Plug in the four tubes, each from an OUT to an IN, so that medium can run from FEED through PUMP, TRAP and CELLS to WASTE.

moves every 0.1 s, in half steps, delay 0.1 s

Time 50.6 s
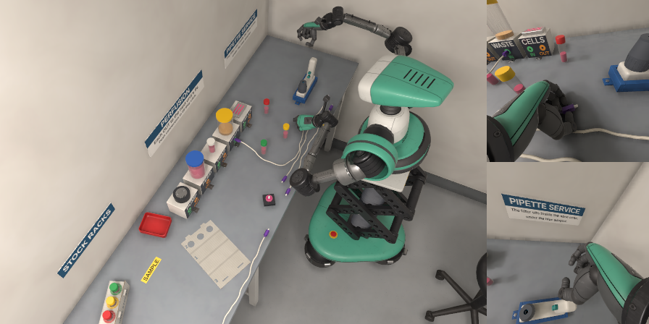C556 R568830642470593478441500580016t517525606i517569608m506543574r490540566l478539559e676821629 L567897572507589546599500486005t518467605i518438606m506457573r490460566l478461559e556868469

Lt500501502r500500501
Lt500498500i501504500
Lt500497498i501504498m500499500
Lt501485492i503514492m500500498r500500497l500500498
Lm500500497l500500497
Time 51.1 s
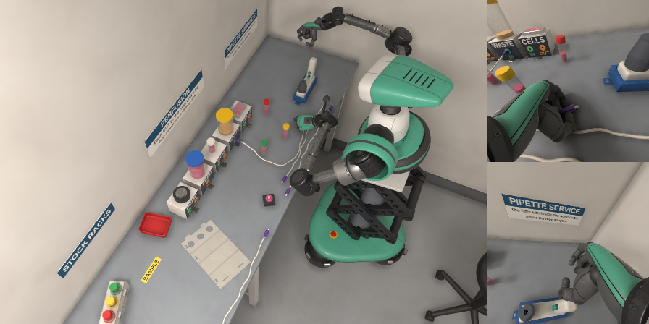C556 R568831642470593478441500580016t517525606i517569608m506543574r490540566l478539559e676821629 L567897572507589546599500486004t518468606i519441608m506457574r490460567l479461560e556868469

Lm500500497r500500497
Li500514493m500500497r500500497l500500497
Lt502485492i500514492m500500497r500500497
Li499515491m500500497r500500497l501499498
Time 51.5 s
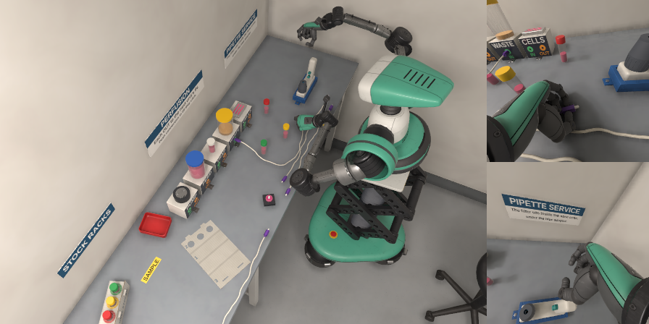C556 R568830642470593478441500580016t517525606i517569608m506543574r490540566l478539559e676821629 L567897572507589546599500486003t517466606i522442607m506457571r490460563l479461557e556868469

Lt503484491i499515491m500500497r500500497l501499498
Li501515490m500500497l500499498
L501500496i501515491m500500497r500499497l500500498
L503488482t503485492i502514492m500500497l500499498
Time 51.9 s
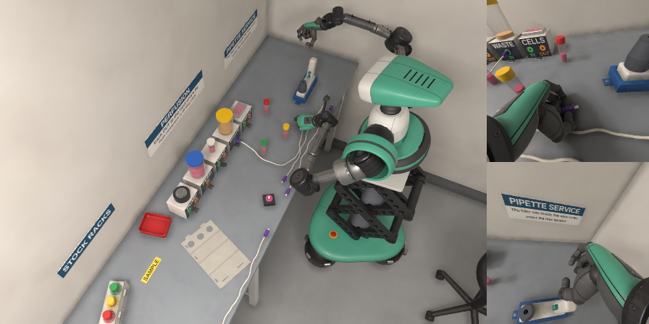C556 R568831642470593478441500580016t517525606i517569608m506543574r490540566l478539559e676821629 L567897572506589546599500486002t517466606i520442607m506457567r490460559l479460554e556868469

L505470464500498500500t502486492i502513492
L503450442500488494500t501490495i502509495m500499498r499499498l500499499
L502434425500478487500t500493496i501507496l500499499
L496428422498470485500i499508495r499499499e494494477
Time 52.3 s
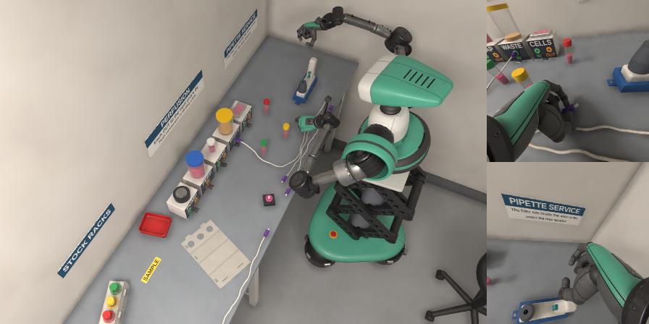C556 R568831642470593478441500580016t517525606i517569608m506543574r490540566l478539559e676821629 L568891565506589546599498490002t518466606i521442608m506456564r490459557l479459552e555867465

L487430425499466483500t501491495i501509495m500499499r500498499e494492486
L477438437499466483500t501490495e486484490
L469448445498466480500t501489494i502510494e452438487
L461454455498464480500e436404485
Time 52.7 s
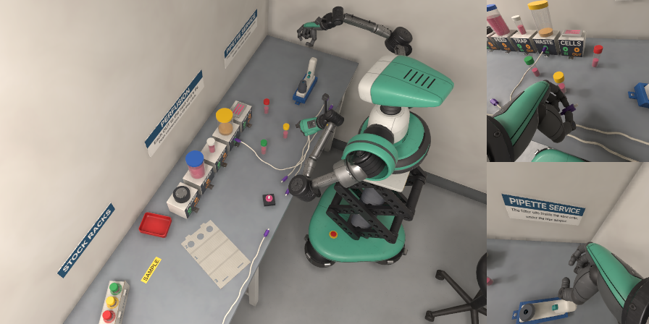C556 R568831642470593478441500580016t517525606i517569608m506543574r490540566l478539559e676821629 L566877550506588547598486512003t518466606i519442608m506455563r490457556l478458551e554866460

L453458461497464482500e446406479
L446466471497464482500e466434479
L439476480498464480500e480454484
L434486491498464480500t500493496i502507496e484458485
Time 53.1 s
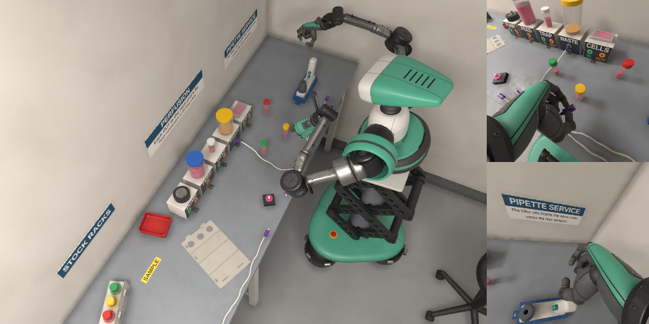C556 R568831642470593478441500580016t517525606i517569608m506543574r490540566l478539559e676821629 L557869542506587548590474536003t518466606i518442608m506455562r490457556l478458551e543849456

L429494500499466481500t500496498i501504498e484454489
L424504510499466483500e484454497
L418512517499466483500t499496498i500505497e486460506
L414522528499466483500t500494497i501506496e492476520
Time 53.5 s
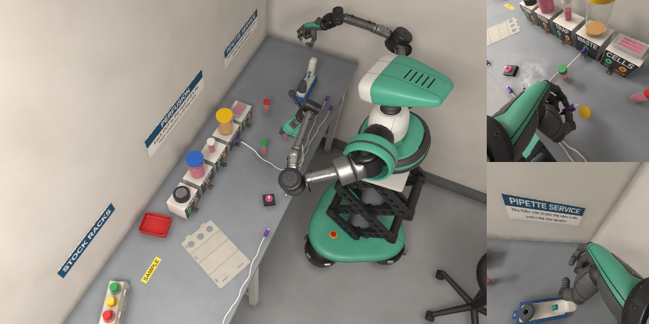C556 R568831642470593478441500580016t517525606i517569608m506543574r490540566l478539559e676821629 L542867541505587549573463557003t518466606i519442608m506455562r490457556l478458551e540840454

L412530536499464483500t500493497i502508496
L412538542499466483500t500492496i502509495
L416544544500470485500t500490495i501510494
L432542538500480492500t500489494i501511493
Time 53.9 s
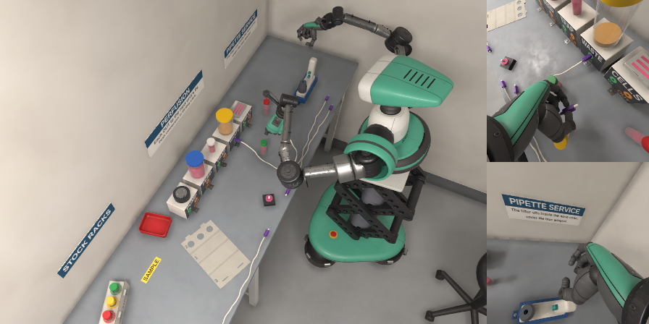C556 R568830642470593478441499580016t517525606i517569608m506543574r490540566l478539559e676821629 L524873548505587550551455573003t518466606i519442608m506455562r490457556l478458551e539838461

L453532530501490496500
L476518518
hold
L502500501499500502500t500491496i502509495
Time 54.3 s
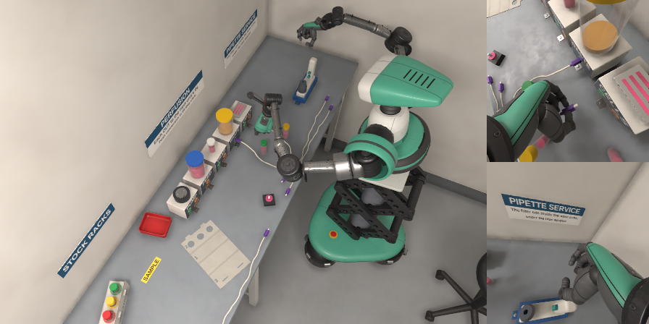C556 R568831642470593478441500580016t517525606i517569608m506543574r490540566l478539559e676821629 L513880554504586550542453578003t517466606i518442608m506455562r490457556l478458551e540839469

Lt500495498i502506497
Lt500496498i501505497
hold
hold
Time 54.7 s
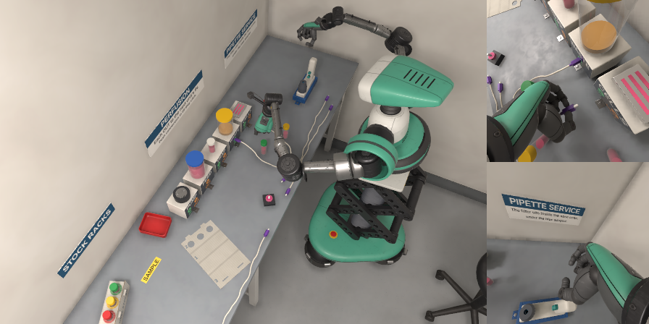C556 R568831642470593478441500580016t517525606i517569608m506543574r490540566l478539559e676821629 L513880555504586550542453578003t517466606i519442608m506455562r490457556l478458551e540839469

hold
hold
L490498512
L482498526501498498500
